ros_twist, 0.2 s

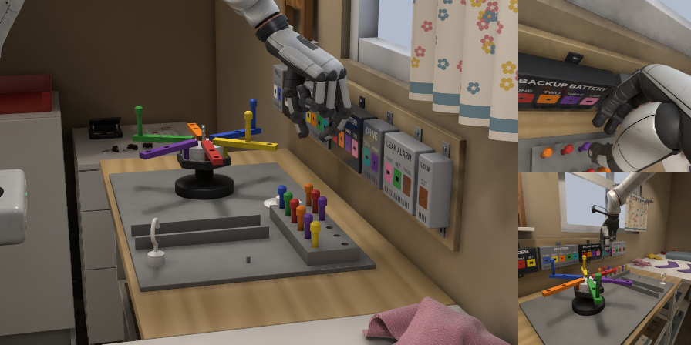R 732 -245 205, -1 1 -100, 82 -57 -1, 23, tips 21 44 177, 34 89 178, 9 89 178, -14 57 94, -31 56 84. Base. Camera 243 -1760 583, 23 93 -28, 97 -24 0

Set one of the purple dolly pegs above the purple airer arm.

twist: {linear: {x: 0.010, y: -0.146, z: -0.101}, angular: {x: 0.00, y: 0.00, z: 0.00}}
gripper: {position: 0.023}
thumb: {thumb_x: 0.000, thumb_y: 0.000, thumb_z: 0.000}
index: {index_x: 0.000, index_y: 0.000, index_z: 0.000}
middle: {middle_x: 0.000, middle_y: 0.000, middle_z: 0.000}
ring: {ring_x: 0.000, ring_y: 0.000, ring_z: 0.000}
little: {little_x: 0.000, little_y: 0.000, little_z: 0.000}
cmd_vel: {linear: {x: 0.000, y: 0.000}, angular: {z: 0.00}}
